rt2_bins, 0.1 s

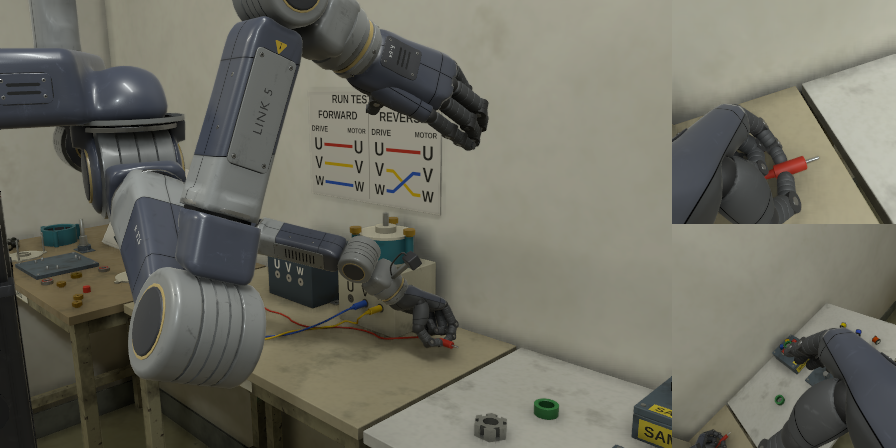R 377 -383 1252, 51 65 -56, 73 -67 -12, 96, tips 15 -12 123, 21 106 124, 4 106 125, -13 107 122, -28 104 102. L 650 -52 783, 11 -46 -88, -97 -25 0, 1, tips 18 -35 106, 18 -57 108, 6 -43 66, -10 -40 58, -21 -39 53. Base. Camera -52 -1016 1299, 43 87 -22, 89 -45 -3

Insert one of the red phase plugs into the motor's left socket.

0 128 128 128 128 128 128 0 128 128 128 128 128 128 128 128 128 128 128 128 128 128 128 125 130 130 126 129 135 255 128 128 128 128 128 128 128 128 128 128 128 128 128 128 128 128 128 128
